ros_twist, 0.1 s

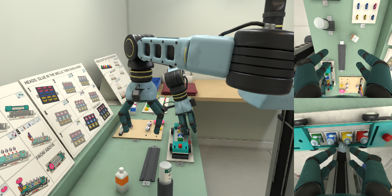R 305 -33 73, -31 1 -95, -4 -100 0, 30, tips 19 -23 131, 19 23 131, -19 24 131, -19 -24 131. L 453 259 202, 0 0 -100, 100 2 0, 69, tips 19 43 131, 19 -43 131, -19 -43 131, -19 43 131. Base. Camera 345 814 450, 16 -95 -28, -99 -16 -1

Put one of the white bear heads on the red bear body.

right_twist: {linear: {x: -0.001, y: 0.001, z: -0.014}, angular: {x: 0.00, y: 0.00, z: 0.00}}
right_gripper: {position: 0.031}
right_thumb: {thumb_x: 0.000, thumb_y: 0.000, thumb_z: 0.000}
right_index: {index_x: 0.000, index_y: 0.000, index_z: 0.000}
right_middle: {middle_x: 0.000, middle_y: 0.000, middle_z: 0.000}
right_ring: {ring_x: 0.000, ring_y: 0.000, ring_z: 0.000}
left_twist: {linear: {x: 0.000, y: 0.000, z: 0.000}, angular: {x: 0.00, y: 0.00, z: 0.00}}
left_gripper: {position: 0.070}
left_thumb: {thumb_x: 0.000, thumb_y: 0.000, thumb_z: 0.000}
left_index: {index_x: 0.000, index_y: 0.000, index_z: 0.000}
left_middle: {middle_x: 0.000, middle_y: 0.000, middle_z: 0.000}
left_ring: {ring_x: 0.000, ring_y: 0.000, ring_z: 0.000}
cmd_vel: {linear: {x: 0.000, y: 0.000}, angular: {z: 0.00}}
